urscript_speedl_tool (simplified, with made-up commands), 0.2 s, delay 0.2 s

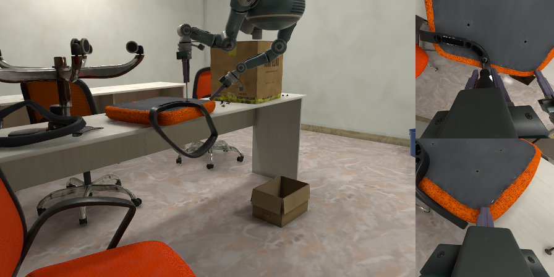R 17 243 1809, -71 71 -1, -2 0 100, 0. L -104 125 1614, 1 100 0, 20 0 98, 30. Camera 1075, 0 25 97, 100 1 0

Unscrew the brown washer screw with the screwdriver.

right: speedl(in_tool([0.000, 0.000, 0.000, 0.00, 0.00, 0.00]), a=5)
right: rq_move(255)
left: speedl(in_tool([0.003, 0.001, 0.000, 0.01, 0.00, -2.17]), a=5)
left: rq_move(254)
